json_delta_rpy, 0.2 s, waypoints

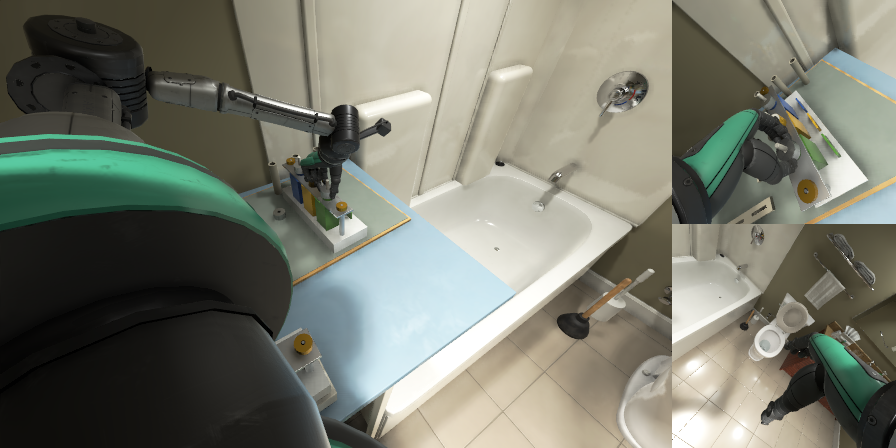R 423 -420 512, 0 0 -100, 100 0 0, 96, tips 15 -12 123, 21 106 124, 4 106 125, -13 107 122, -28 104 102. L 399 500 156, 0 0 -100, -16 -99 0, 27, tips 16 -26 124, 24 -68 125, 5 -67 125, -10 -43 56, -22 -42 51. Base. Head 50 42. Camera 68 64 554, 46 57 -69, 76 -65 -3

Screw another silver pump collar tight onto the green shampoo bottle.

{"right": {"position": {"x": 0.3, "y": -0.6, "z": 0.1}, "rotation": {"roll": 0.0, "pitch": -0.1, "yaw": 0.0}}, "left": {"position": {"x": 0.7, "y": 0.6, "z": 0.8}, "rotation": {"roll": 0.0, "pitch": 0.0, "yaw": -5.0}, "grip": 0.12, "thumb": {"thumb_x": 0.9, "thumb_y": -33.8, "thumb_z": -13.9}, "index": {"index_x": -2.2, "index_y": 16.9, "index_z": -5.3}, "middle": {"middle_x": 0.2, "middle_y": 14.1, "middle_z": -5.5}, "ring": {"ring_x": 0.5, "ring_y": 1.0, "ring_z": 0.6}, "little": {"little_x": 0.4, "little_y": 0.0, "little_z": 0.0}}, "head": {"pan": -0.1, "tilt": -0.1}}
